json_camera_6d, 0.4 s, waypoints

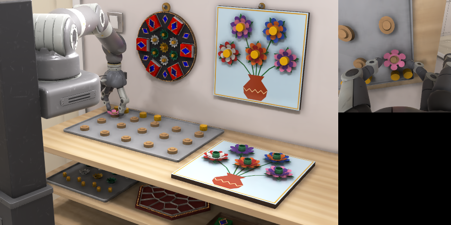R -238 -20 2179, -3 94 34, -70 -26 66, 64, tips 0 -45 176, 30 124 158, 0 42 178, -30 120 161. Base. Camera 1527, 1 -95 -32
{"arm": {"position": [-0.238, -0.020, 2.179], "rotation": [-0.712, 0.222, -0.666, -0.701, -0.265, 0.662], "gripper": 0.064, "thumb": [0.000, -0.045, 0.176], "index": [0.030, 0.124, 0.158], "middle": [0.000, 0.042, 0.178], "ring": [-0.030, 0.120, 0.161]}, "base": [0.000, 0.000, 0.000]}

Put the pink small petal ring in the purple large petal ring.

{"arm": {"position": [-0.238, -0.009, 2.182], "rotation": [-0.712, 0.222, -0.666, -0.701, -0.265, 0.662], "gripper": 0.064, "thumb": [0.000, -0.044, 0.175], "index": [0.030, 0.124, 0.156], "middle": [0.000, 0.043, 0.178], "ring": [-0.030, 0.125, 0.157]}, "base": [0.000, 0.000, 0.000]}
